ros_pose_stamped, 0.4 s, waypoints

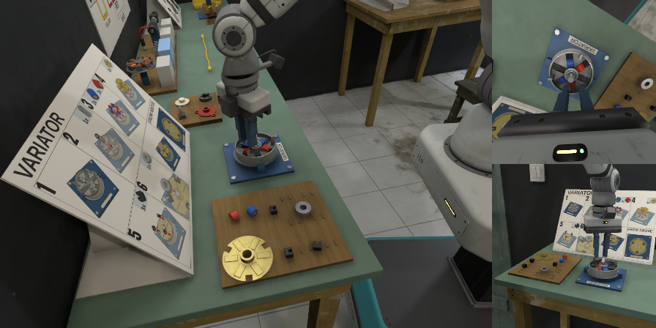R 584 10 68, -1 0 -100, -68 73 1, 19. Camera 531 534 451, 9 -75 -66, -100 -4 -9
pose: {position: {x: 0.5838, y: 0.0099, z: 0.0677}, orientation: {x: 0.365, y: -0.931, z: -0.002, w: 0.004}}
gripper: {position: 0.0188}

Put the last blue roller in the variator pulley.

pose: {position: {x: 0.5717, y: 0.1460, z: 0.0584}, orientation: {x: 0.371, y: -0.928, z: -0.001, w: 0.005}}
gripper: {position: 0.0238}
